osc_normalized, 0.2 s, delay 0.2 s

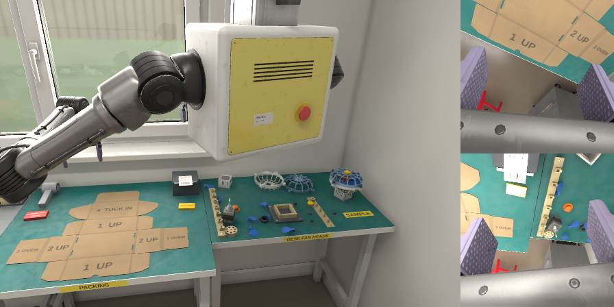R 594 -90 1121, 0 0 -100, 0 -100 0, 94. L 433 381 1085, 0 0 -100, 0 -100 0, 94. Base. Camera -605 427 1540, 79 -46 -41, -49 -87 3

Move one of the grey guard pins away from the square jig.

[-0.031, -0.030, -0.050, 0.000, 0.000, 0.042, -1.00, -0.016, 0.018, 0.000, 0.000, 0.000, 0.000, -1.00, 0.001, 0.002, 0.000]
